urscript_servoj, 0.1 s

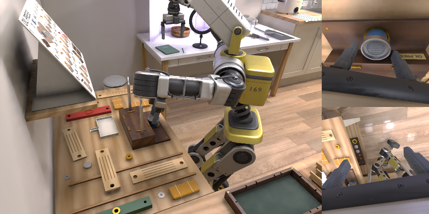R joints 151 66 -124 103 -63 108 -93, 360 -350 1132, 0 0 -100, -79 -61 0, 110. L joints 102 26 -116 124 -107 74 121, 362 90 862, 25 9 -96, -33 94 0, 69. Torso joints 377. Base. Camera 134 975 1539, 18 -81 -56, -97 -22 2
servoj([2.6384, 1.1517, -2.1634, 1.7998, -1.0970, 1.8816, -1.6293]) # right
rq_move(0) # right
servoj([1.7750, 0.4493, -2.0261, 2.1688, -1.8672, 1.2983, 2.1096]) # left
rq_move(95) # left
set_torso([0.377])
set_base([0.000, 0.000, 0.0000])

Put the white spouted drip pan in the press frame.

servoj([1.8001, 0.4529, -2.0004, 2.1853, -1.8306, 1.3178, 2.1079]) # left
set_base([0.000, 0.000, -0.0002])
